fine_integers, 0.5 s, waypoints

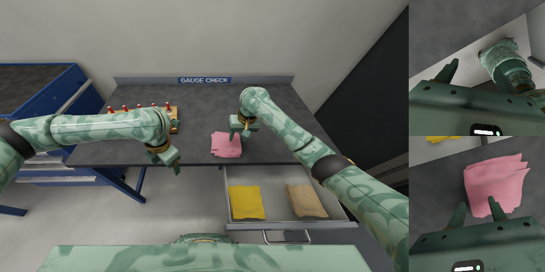R 515 -148 861, 0 6 -100, 0 100 6, 50. L 373 129 897, -1 0 -100, -65 -76 1, 80. Base. Head 0 52. Camera 151 0 1343, 62 0 -79, 0 -100 0
51468,-14802,86104,48,-31397,-900,5008,37280,12861,89725,29445,-10847,-89,8015,0,0,0,-10,9060

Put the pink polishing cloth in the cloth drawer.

51283,-14578,83580,58,-31399,-912,5008,37272,12859,89726,29445,-10847,-88,8015,0,3,1,-17,9058
